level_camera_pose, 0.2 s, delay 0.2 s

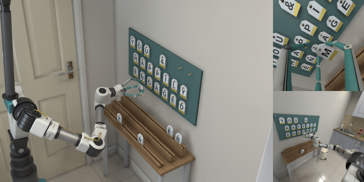R 37 1186 1997, 84 9 54, -7 100 -5, 60, tips 0 -36 200, 32 17 200, -32 18 200. Base. Camera 1536, 1 52 85, 100 -1 0
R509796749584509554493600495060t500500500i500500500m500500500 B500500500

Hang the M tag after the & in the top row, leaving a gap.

R525778734584504554497600497045i488498498m512498498
